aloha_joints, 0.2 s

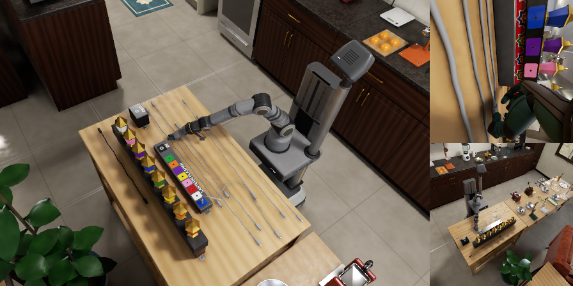R joints 11 31 -24 103 -13 -13 -24, 546 -318 13, 15 -66 -73, 99 5 15, 12, tips 15 22 90, 14 57 91, 6 36 62. Torso joints 415. Base. Camera 1065 677 1444, -38 -46 -80, -82 58 5
[0.190, 0.550, -0.414, 1.796, -0.235, -0.221, -0.422, 0.15, 0.015, 0.022, 0.090, 0.014, 0.057, 0.091, 0.006, 0.036, 0.062, 0.415, 0.000, 0.000, 0.000]

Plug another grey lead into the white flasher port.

[0.194, 0.572, -0.412, 1.797, -0.231, -0.245, -0.420, 0.12, 0.015, 0.022, 0.091, 0.014, 0.058, 0.092, 0.005, 0.036, 0.062, 0.415, 0.000, 0.000, 0.000]
